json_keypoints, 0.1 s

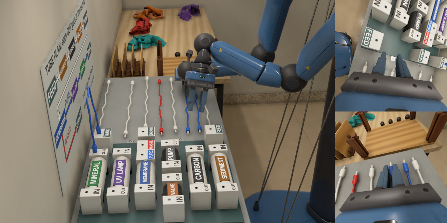R 379 -471 31, -32 -80 -51, -92 38 -2, 13. L 539 -9 132, 32 39 -87, 94 -23 24, 29. Base. Camera 1103 1199 848, -31 -82 -48, -93 37 -3
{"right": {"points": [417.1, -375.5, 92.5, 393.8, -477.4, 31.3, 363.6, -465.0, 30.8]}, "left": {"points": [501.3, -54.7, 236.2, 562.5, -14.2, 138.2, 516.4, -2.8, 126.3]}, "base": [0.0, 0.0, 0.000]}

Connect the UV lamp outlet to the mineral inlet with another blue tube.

{"right": {"points": [414.0, -378.4, 111.4, 387.6, -474.8, 44.1, 369.1, -466.5, 42.6]}, "left": {"points": [501.1, -54.7, 236.3, 562.3, -14.2, 138.3, 516.3, -2.8, 126.4]}, "base": [0.1, 0.0, 0.000]}
